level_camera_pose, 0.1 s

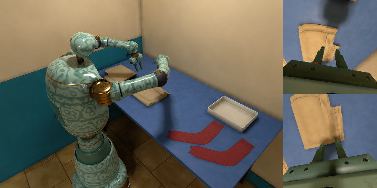R 113 810 1226, -6 97 25, 75 -12 65, 35. L -45 806 1418, 25 96 -10, 75 -13 65, 35. Base. Camera 1778, -2 61 80, 100 4 0
R528702556494597525575488565035 L489702605525596490575487565035 B500500500

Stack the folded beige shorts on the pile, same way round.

R526700552495598519575491565035 L484699602518598492575491565035
